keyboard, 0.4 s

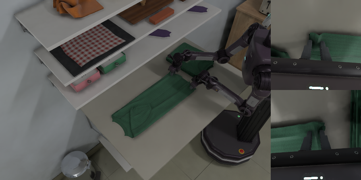R 224 1477 1318, -11 98 14, 77 0 64, 19. L 363 1475 1165, -22 94 27, -76 1 -65, 20. Base. Camera 1495, -5 79 62, 100 6 0

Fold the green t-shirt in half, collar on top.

R> a1 x6 L> x7
